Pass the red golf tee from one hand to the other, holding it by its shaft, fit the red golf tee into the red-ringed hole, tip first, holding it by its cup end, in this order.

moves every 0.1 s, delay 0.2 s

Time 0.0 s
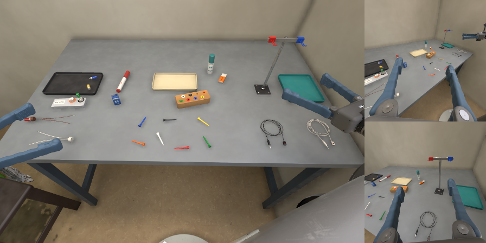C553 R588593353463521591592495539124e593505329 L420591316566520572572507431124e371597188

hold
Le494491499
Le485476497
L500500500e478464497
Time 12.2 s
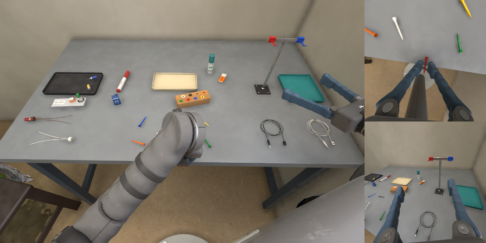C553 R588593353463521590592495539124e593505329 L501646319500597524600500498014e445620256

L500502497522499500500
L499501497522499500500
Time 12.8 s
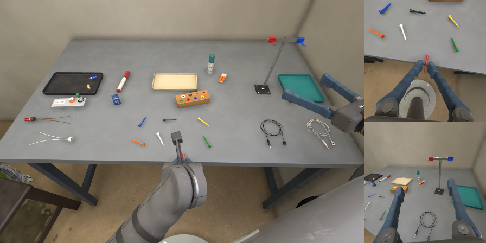C553 R588593353463521590592495539124e593505329 L501646317500580560600500499014e444631232

L500503500516500499500
L500502500511500499500
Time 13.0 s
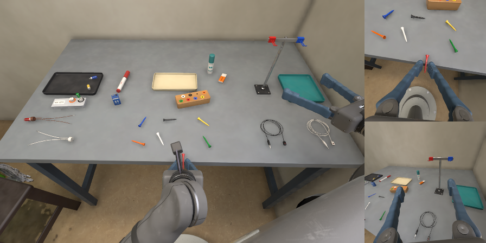C553 R588593353463521590592495539124e593505329 L501647317500570571600500499014e441633222

L501501500506500500500
L500500501504500500500
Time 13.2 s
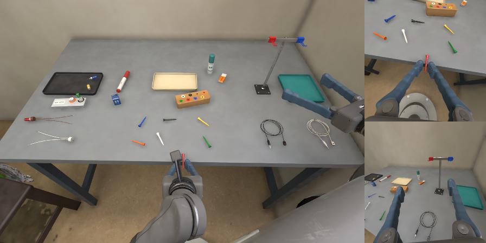C553 R588593353463521591592495539124e593505329 L501647317501565576600500499014e439634218

L500501501
hold
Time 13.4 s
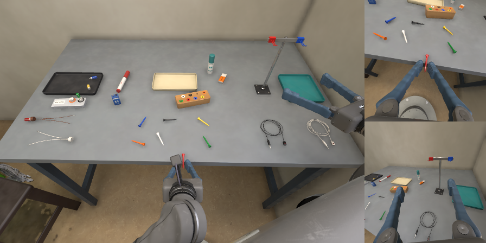C553 R588593353463521591592495539124e593505329 L501647317501563578600500499014e439634218

hold
hold
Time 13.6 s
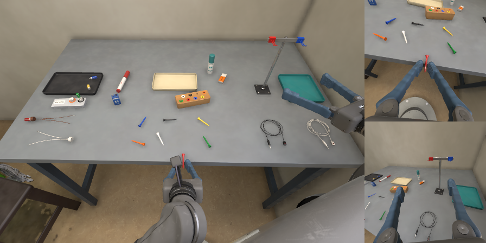C553 R588593353463521591592495539124e593505329 L501647317501562579600500499014e439634217

L500501498
L500502496
hold
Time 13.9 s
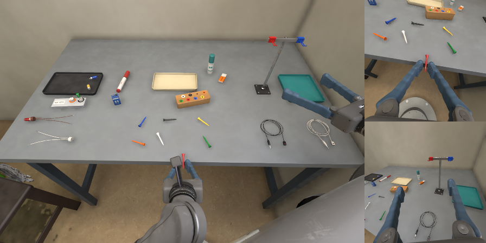C553 R588593353463521591592495539124e593505329 L501647317501562579600500499014e439634217

L500501498500500500486
hold
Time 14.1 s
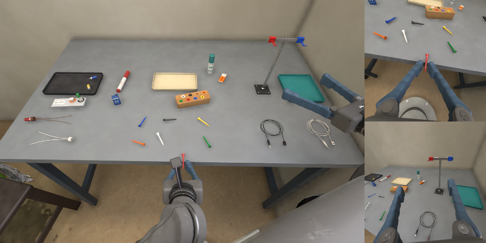C553 R588593353463521591592495539124e593505329 L501648316501562579600500499014e438634216

hold
hold
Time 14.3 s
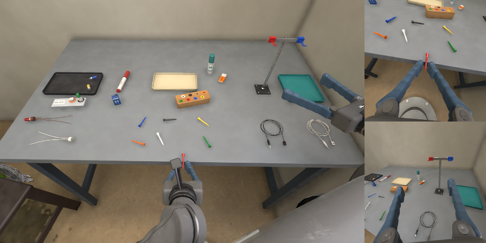C553 R588593353463521591592495539124e593505329 L501648316501562579600500499014e438634216

hold
hold
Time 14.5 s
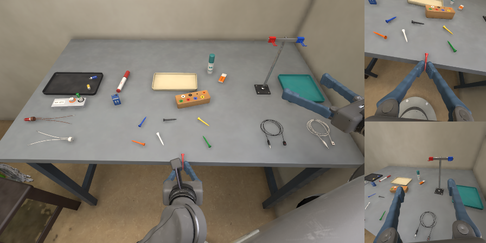C553 R588593353463521591592495539124e593505329 L501648316501562579600500499004e438634216

R499500500500499500460
R495500501503496498460 L501497501501501500500
R489501502506492495460 L501493501e498499505
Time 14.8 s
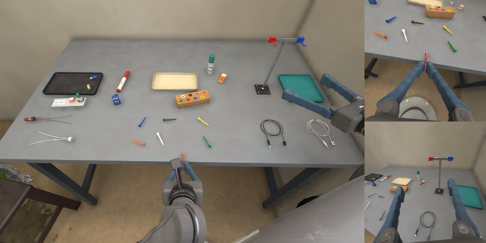C553 R588593353463521590592495539124e593505329 L501648316501562579600500499003e438634216

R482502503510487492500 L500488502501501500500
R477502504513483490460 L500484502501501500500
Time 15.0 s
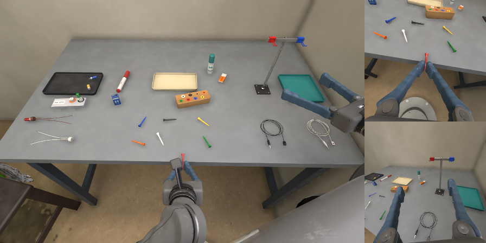C553 R586593353460519590590491542117e594505328 L502647316501561579600500498003e438634217

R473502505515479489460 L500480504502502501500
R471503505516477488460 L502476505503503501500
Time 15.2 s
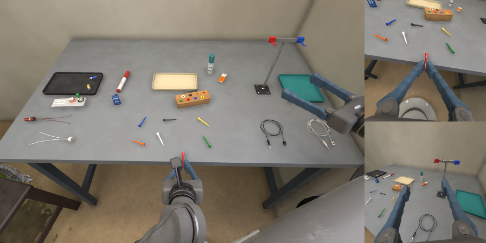C553 R583593354455517588587485548084e596506327 L501645317502561579600500498004e438634217

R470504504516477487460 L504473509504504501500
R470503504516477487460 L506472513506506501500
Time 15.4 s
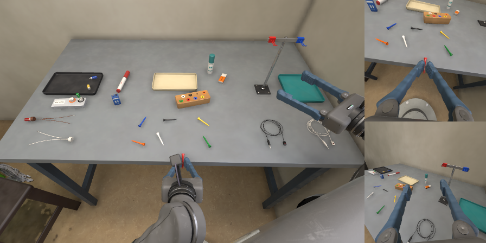C553 R579593355445512583579475556084e599507326 L502642317502560580600500497005e438634218

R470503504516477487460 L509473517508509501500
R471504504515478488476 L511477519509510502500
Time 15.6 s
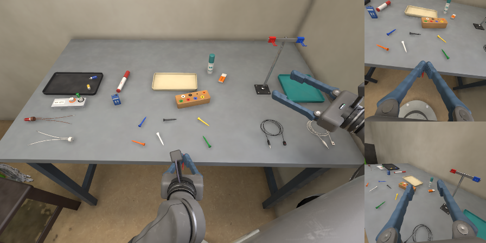C553 R572594355432508573565460565044e601509326 L503636319505557582600501493000e438633222

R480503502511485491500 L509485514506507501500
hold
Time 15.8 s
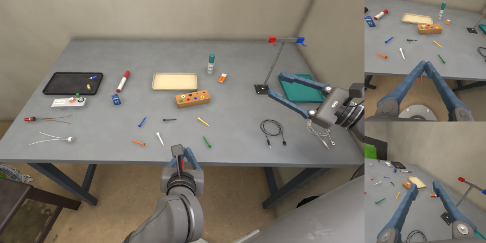C553 R568595356425507566555451568044e601509326 L504632322508554584599502489000e437633223

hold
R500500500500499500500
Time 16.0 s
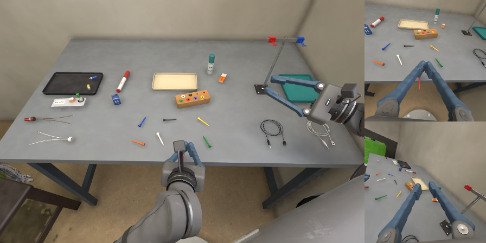C553 R564595356420507559546444569020e600509327 L506630325511551585599504485000e436632226

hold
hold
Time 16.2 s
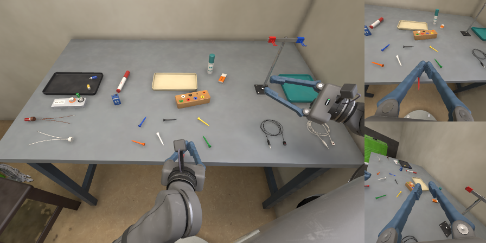C553 R564595356419507559545443569020e600509327 L506629325512551585599504484000e436632226

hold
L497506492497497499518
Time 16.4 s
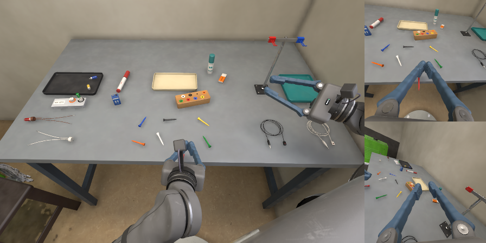C553 R564595356419507558545443569020e600509327 L506629325512551585599504484000e436632226

L493513484494494499500
L490519478492491499500
L489523477491490499500
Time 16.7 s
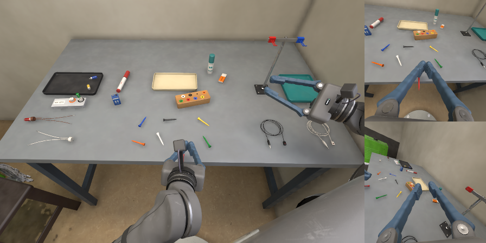C553 R564595356419507558545443569020e600509327 L505630324511552585599503485000e436632226

L492528482493492499500
L494531489495494499500
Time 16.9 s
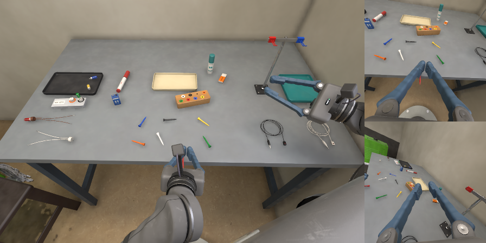C553 R564595356419507558545444569020e600509327 L504633320508555583599502490011e437633223

L497530497497496500500
L499524501
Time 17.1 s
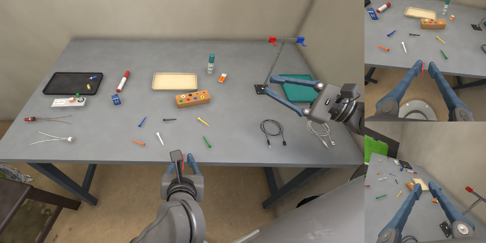C553 R564595356419507558545444569020e600509327 L502639316503560580600500496018e439634217

L500517502499499500500
L500510501
